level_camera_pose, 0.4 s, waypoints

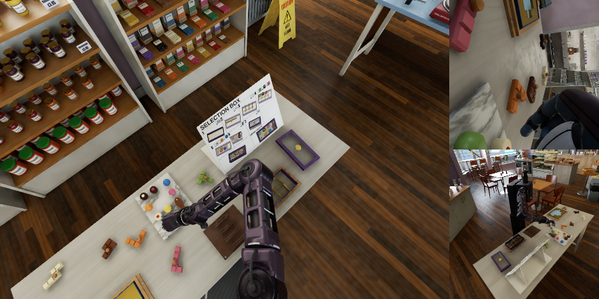R -291 933 127, -46 78 42, -74 -8 -67, 27, tips 13 12 105, 13 67 105, 5 36 62, -9 34 56, -18 33 50. Base. Camera 1008, -6 90 43, 100 6 0
R427733282454578542426492433027t500500500i500500500m500500500r500500500l500500500 B500500500

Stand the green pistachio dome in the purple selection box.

R428744281458579545424497435027m500500499
